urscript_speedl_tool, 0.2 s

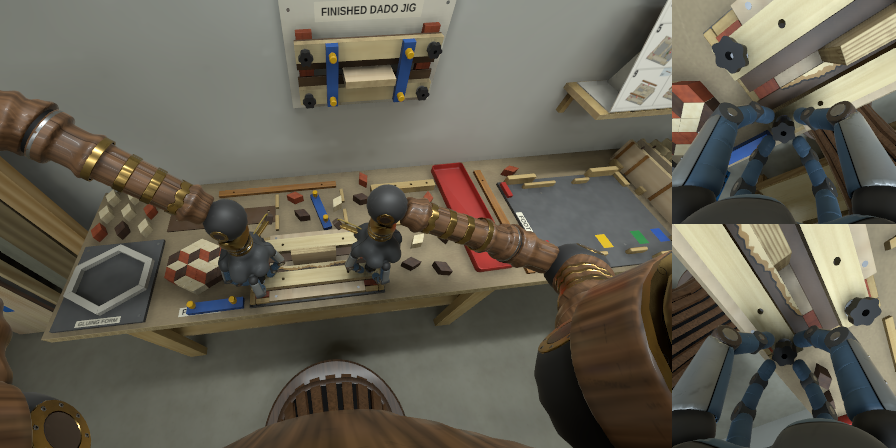R 102 733 345, -1 100 0, 94 0 34, 44, tips 0 -32 179, 32 0 179, 0 32 179, -32 0 179. L -216 732 309, 0 100 0, 93 0 36, 45, tips 0 32 179, 32 0 179, 0 -32 179, -32 0 179. Base. Camera 787, 0 83 55, 100 0 0

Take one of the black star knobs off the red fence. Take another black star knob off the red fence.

speedl(in_tool([0.002, 0.000, -0.001, -0.04, -0.02, -0.02]), a=5) # right
rq_move(212) # right
set_thumb([0.000, 0.042, -0.003]) # right
set_index([-0.041, 0.000, 0.000]) # right
set_middle([0.000, -0.041, 0.000]) # right
set_ring([0.044, 0.000, 0.001]) # right
speedl(in_tool([0.002, -0.001, -0.002, 0.00, 0.00, -0.02]), a=5) # left
rq_move(212) # left
set_thumb([0.000, -0.040, 0.000]) # left
set_index([-0.038, 0.001, -0.001]) # left
set_middle([0.000, 0.036, 0.000]) # left
set_ring([0.037, 0.001, 0.001]) # left
set_base([0.000, 0.000, 0.00])
